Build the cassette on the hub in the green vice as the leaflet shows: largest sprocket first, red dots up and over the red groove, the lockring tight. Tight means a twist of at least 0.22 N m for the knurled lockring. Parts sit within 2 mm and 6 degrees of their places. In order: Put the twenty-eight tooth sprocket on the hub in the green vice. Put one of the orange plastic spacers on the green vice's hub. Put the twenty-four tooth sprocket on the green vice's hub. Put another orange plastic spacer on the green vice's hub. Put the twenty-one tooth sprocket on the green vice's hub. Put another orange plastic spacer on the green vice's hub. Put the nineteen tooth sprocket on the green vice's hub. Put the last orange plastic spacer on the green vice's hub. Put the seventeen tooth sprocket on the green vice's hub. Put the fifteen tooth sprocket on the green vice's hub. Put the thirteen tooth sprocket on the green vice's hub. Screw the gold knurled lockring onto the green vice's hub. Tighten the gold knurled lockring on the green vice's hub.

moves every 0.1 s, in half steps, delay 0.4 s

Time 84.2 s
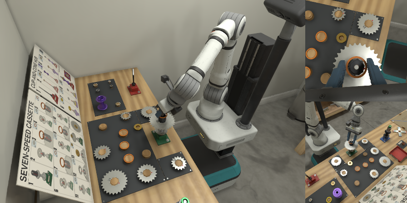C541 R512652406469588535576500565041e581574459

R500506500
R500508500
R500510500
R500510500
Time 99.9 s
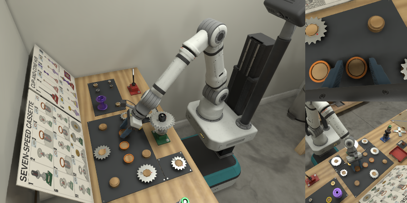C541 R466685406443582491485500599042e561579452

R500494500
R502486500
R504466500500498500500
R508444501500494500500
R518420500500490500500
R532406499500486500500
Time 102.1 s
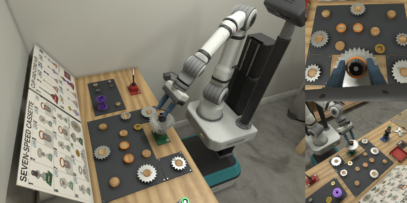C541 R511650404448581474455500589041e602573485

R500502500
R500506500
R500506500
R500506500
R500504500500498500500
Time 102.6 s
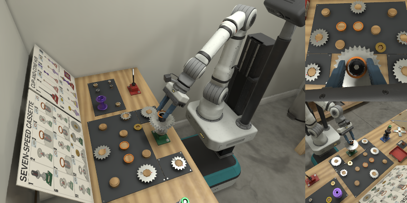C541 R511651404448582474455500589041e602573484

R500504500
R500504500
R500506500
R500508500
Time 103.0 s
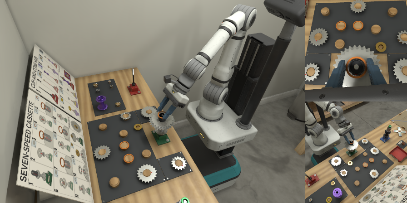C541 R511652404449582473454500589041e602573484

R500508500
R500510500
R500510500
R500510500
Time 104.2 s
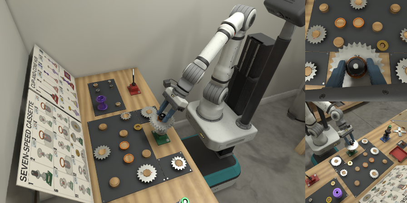C541 R511657404449581473454500589041e600573483

hold
R500502500500500498510
R500500500500500498513
hold
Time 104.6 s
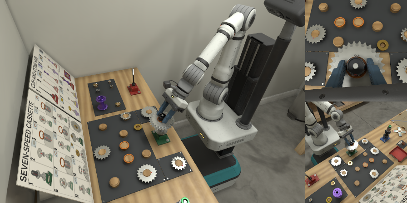C541 R511658404448581473454500589041e600573482

R500500502
hold
R500496500500502500500
R500476502
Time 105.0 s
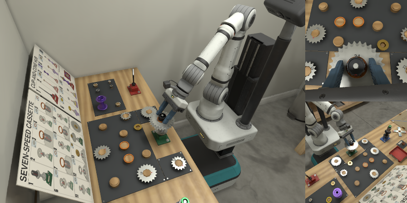C541 R511658404449582473454500589054e600573482

R497452508500504498500
R489434531502510496500
R479436554503514494520
R469468578503514494500
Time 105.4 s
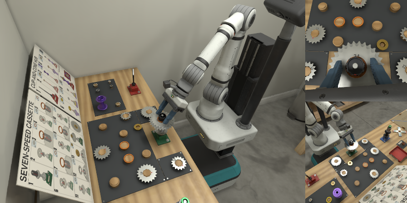C541 R511656404449582474455500589054e600573483

R464508591503514492539
R462542593503516492500
R464562587503516494534
R469574578504516494500
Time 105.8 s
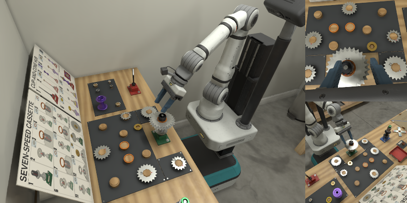C541 R507645415450584479462501593059e606574486

R474580568504514494500
R479578554503512494500
R484572541502512496500
R490562527502510496500
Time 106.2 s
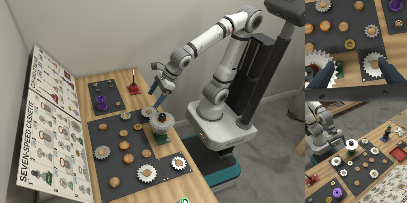C541 R500656433452587486473501596095e607573481

R495552516502508496500
R497536508
R500522504
R500512502
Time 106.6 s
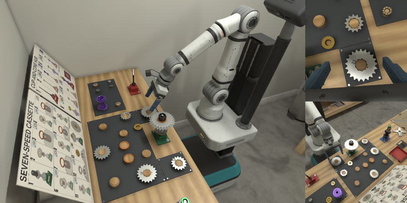C541 R497671442455589491481500598102e599572476

R500504500
hold
hold
R498510500
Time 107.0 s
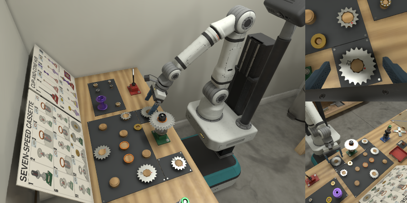C541 R496677443455589492482500598102e595572474

R496524500500502500500
R498530502
R500528500
R500522500
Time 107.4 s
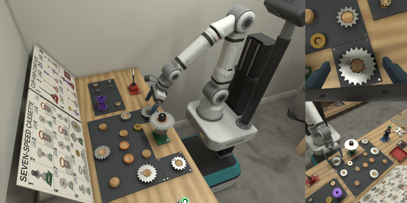C541 R496678443455589492482500598102e595572474

R500518500
R500512500
R500506500
R500502500
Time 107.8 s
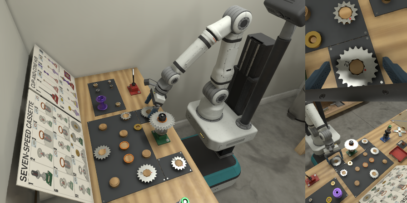C541 R496683443455589492483500599102e590572473

hold
R500500500500500500474
hold
hold
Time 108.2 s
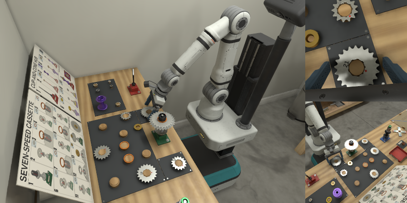C541 R496685443455589492483500599102e589572472

hold
hold
hold
hold
R500494502
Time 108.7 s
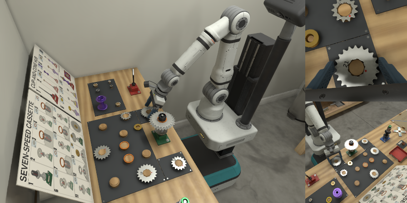C541 R496685443455589492483500599086e589572472

R500486500
R502468498500506500500
R503450494500514500500
R505434486500526500500
R510424479500534500500
R515422467500538500500
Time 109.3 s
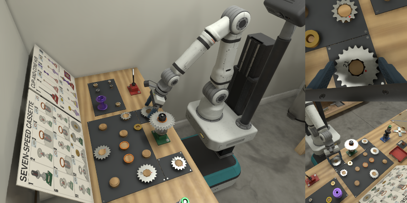C541 R496683443455589492484500599086e591572473

R518426459500540500500
R518432451500540500500
R521438446500540500500
R525444440500540498500
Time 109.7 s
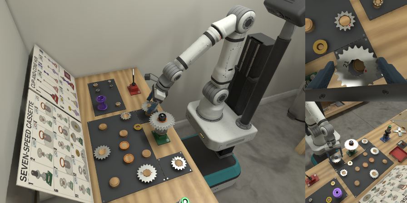C541 R498669440455589501503500600086e598572477

R528450436500540498500
R528460432500538500500
R528468430500536500500
R528482434500534498500
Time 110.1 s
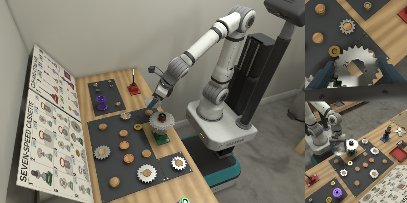C541 R502655429456589515532500595086e595572476

R523496442498530498500
R518512455498524500500
R513522471500518500500
R507524485500512500500
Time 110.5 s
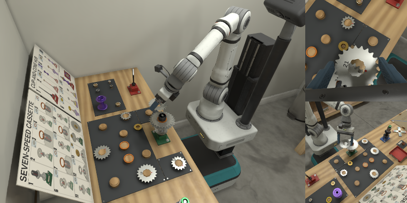C541 R508647415462589526557500582086e587572468

R503518494500506500500
hold
R500502500
R500500500
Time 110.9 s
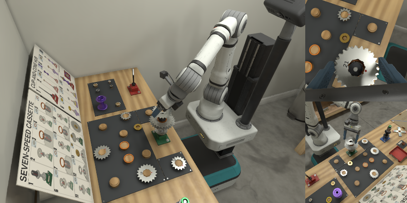C541 R511650406467589532569500572086e583573461

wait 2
R500502500500502500500
R498504500
R498506500
R500504500
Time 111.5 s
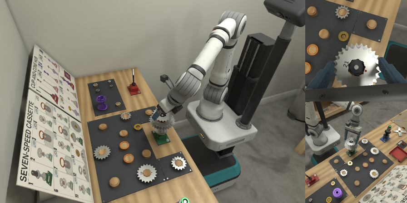C541 R511651406468589532570500571086e582573461

R500504500
R500504500
R500504500
R500504500
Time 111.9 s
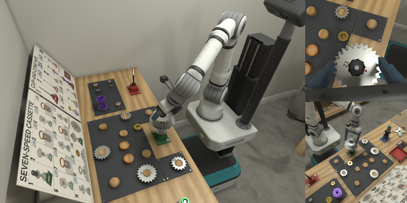C541 R511653406468589532571500570086e582573460

R500506500
R500510500
R500510500
R500510500
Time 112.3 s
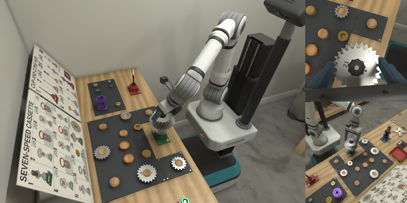C541 R511654406468589532571500570086e582573460

R500510500
R500510500
R500510500
R500510500
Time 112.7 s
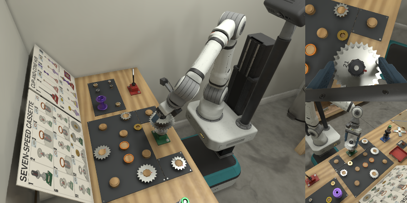C541 R511656406468589532571500570086e581573459

R500508500
R500504500
R500502500
R500502500
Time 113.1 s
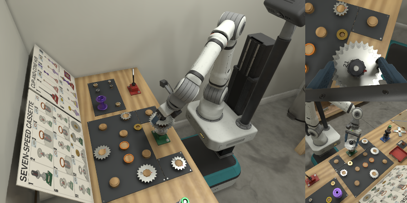C541 R511658406468589532571500570086e581574459

hold
hold
R500502500500500500510
R500500500500500500512
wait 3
R500496500
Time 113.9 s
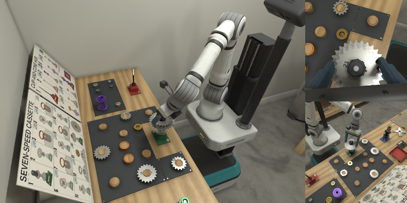C541 R511658406468589532571500570086e581574458

R496480498500494500500
R488460495500488502500
R469454487502478504500
R448462477502470504488
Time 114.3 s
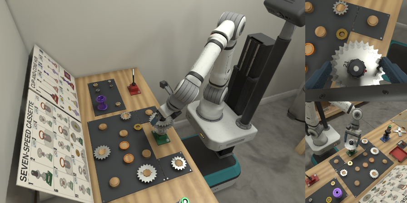C541 R511658406468589532571500570098e581574458

R430484470503466506500
R422506469503464508475
R423526467501464508500
R425536467501464506477
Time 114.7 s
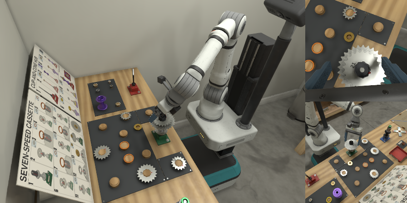C541 R505650403462588528560501580098e581573459

R428544468501464506500
R432550470501464508492
R438554473501464508500
R444554475501466506500
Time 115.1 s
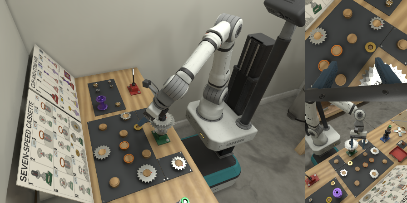C541 R489654397452586518538501593065e575575454

R454552478501470506500
R463548483501474506500
R475542488502478504500
R483536492500482504500
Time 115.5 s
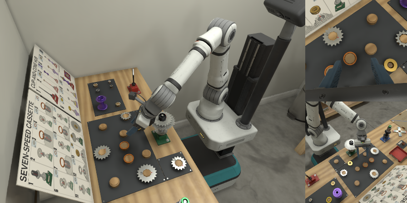C541 R476665391445583507513501599057e568578449

R492528497500488502500
R498518498
R498508498
hold
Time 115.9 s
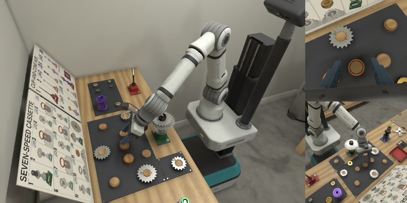C541 R470674388442581498497500600057e563580446

R500500500
hold
R502502500
R502512500
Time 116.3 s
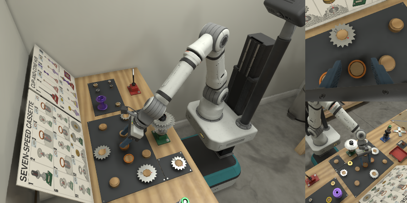C541 R469676388442581497494500600057e562581445

R502522500
R500528500
R500528500
R500522500
R500518500
R500512500500500502500
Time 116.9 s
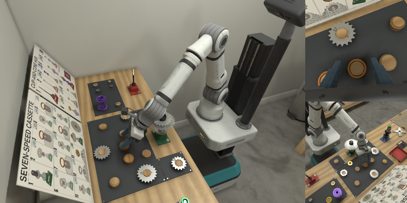C541 R470680388442581497494500600057e560581444

R500506500
R502502500
hold
hold
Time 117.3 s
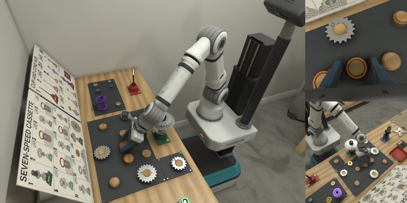C541 R469684388442581497494500600057e559582442

R500498500500500500476
hold
hold
hold
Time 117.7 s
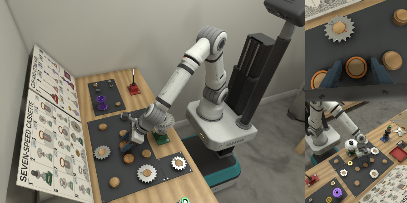C541 R470685388441581497494500600057e559583442

R500500500
hold
hold
R500496500
R500488500
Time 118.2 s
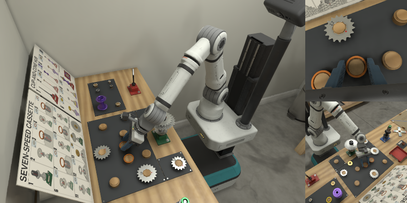C541 R470685388441581497494500600041e559582442

R500468500500496500500
R502446502500494500500
R508422505500490500500
R516408505500486500500
R527402510500482500500
R537404515500482498500
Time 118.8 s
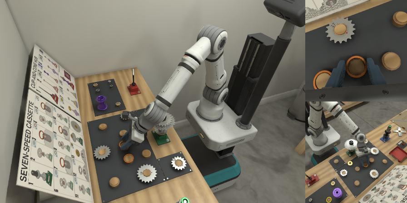C541 R470678388441581496492500600041e562581445

R550410520500482498500
R562422523500482500500
R576438529500482500500
R585452533500482500500
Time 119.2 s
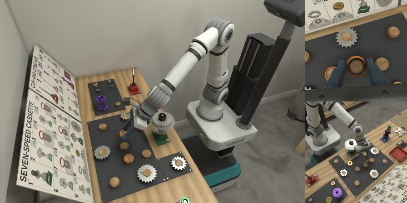C541 R474661389442581490482500598041e572575455

R589472536500484498500
R589492536500484498500
R578510531500486498500
R564520526500488500500
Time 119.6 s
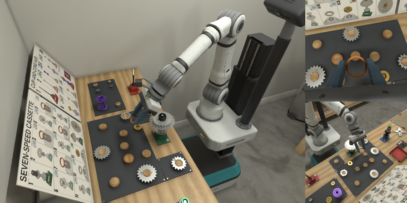C541 R490645396444580481468500595041e588572469

R547528518500490498500
R533530513500492498500
R517526508
R508518503500498500500
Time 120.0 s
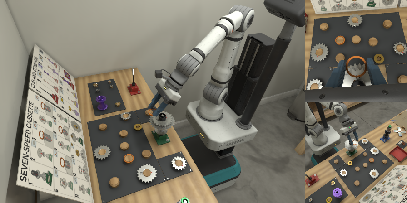C541 R505645402446581476459500591041e600573482

R502510500
hold
hold
hold
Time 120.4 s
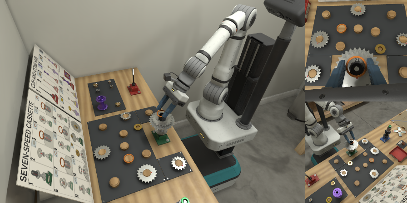C541 R511650404448581473455500589041e602573485

R502500500
R504504502
hold
R500504500
R500506500
R500506500
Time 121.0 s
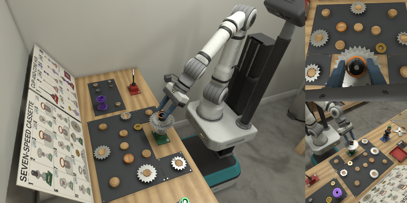C541 R511651404448581473455500589041e602573485

R500504500
R500504500
R500506500
R500508500
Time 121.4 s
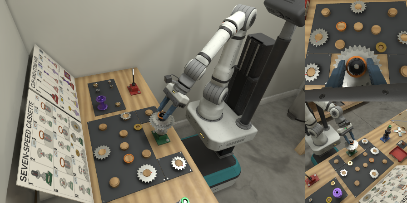C541 R512652404448581473455500589041e602573485

R500508500
R500508500
R500508500
R500510500
